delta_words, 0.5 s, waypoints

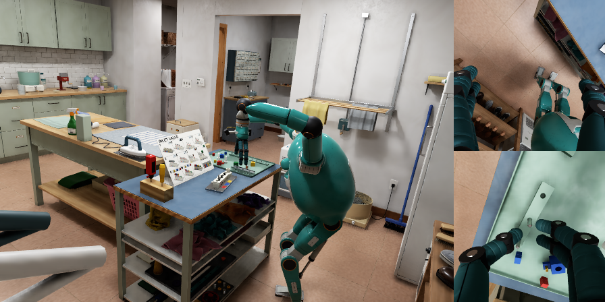R 142 691 2368, 0 100 -1, -7 -1 -100, 17, tips 0 -18 145, 12 16 146, -12 16 147. L 91 441 1355, 0 100 1, -19 -1 98, 126, tips 0 75 145, 12 -74 147, -12 -74 147. Base. Camera 1597, 2 29 96, 100 -7 0

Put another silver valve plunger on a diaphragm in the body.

R right 1 down 51 tipaway 1 close 1t500500500i500501500m500500500 L right 0 B500500500
